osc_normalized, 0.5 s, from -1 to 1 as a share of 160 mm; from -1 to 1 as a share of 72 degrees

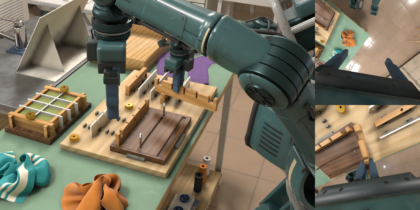R 279 -451 146, -1 0 -100, -62 -79 1, 11. L 469 117 447, 0 0 -100, 0 100 0, 110. Base. Camera 438 844 867, -6 -85 -52, -100 5 3

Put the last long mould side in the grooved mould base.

[0.045, 0.202, 0.003, 0.005, -0.001, 0.288, 1.00, 0.000, 0.000, 0.000, 0.000, 0.000, 0.000, -1.00, 0.000, 0.000, 0.000]
